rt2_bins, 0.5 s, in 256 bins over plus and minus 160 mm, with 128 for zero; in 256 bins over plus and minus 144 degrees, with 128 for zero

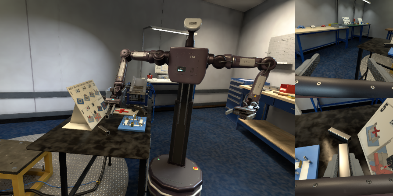R 450 -462 78, 81 16 -57, 20 -98 0, 25. L 366 346 176, 83 -56 -7, -56 -83 -4, 110. Base. Camera 1415 107 462, -93 -29 -23, -31 95 7

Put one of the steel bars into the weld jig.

0 96 205 183 128 128 130 255 128 128 128 128 128 128 0 128 128 128
